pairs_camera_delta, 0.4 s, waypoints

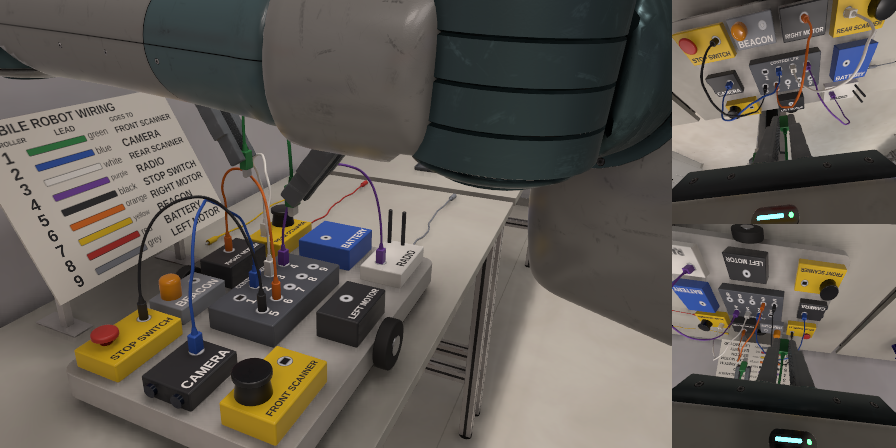R -45 -41 665, -54 61 57, -47 34 -81, 16. L -144 -105 818, 46 88 11, 48 -34 81, 16. Base. Camera 542, 0 -92 -39

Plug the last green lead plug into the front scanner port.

R: position x=+1 y=-1 z=+2 rotation rx=-0.1 ry=+0.0 rz=+0.0 grip=-16 | L: position x=+0 y=+0 z=+2 rotation rx=+0.3 ry=-0.7 rz=+0.5 grip=-16 | base forward=-19 left=+33 turn_left=-0.2
